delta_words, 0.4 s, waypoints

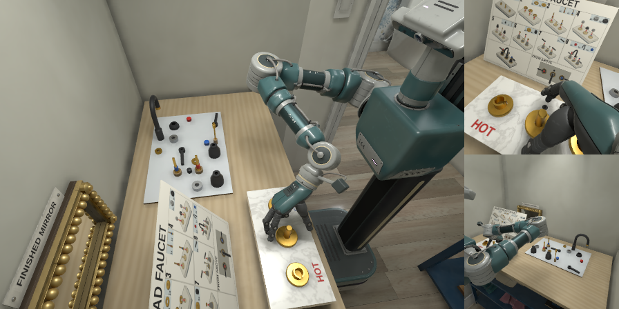R 142 621 283, 9 90 -43, -98 0 -20, 95, tips 16 -11 124, 22 103 125, 5 96 126, -10 41 66, -22 39 60. Base. Camera 717, -2 74 68, 100 2 0

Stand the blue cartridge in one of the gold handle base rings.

R left 4 up 4 away 3 tipaway 0 close 2t499504501i501495500m501501499r500500500l500500500 B500500500
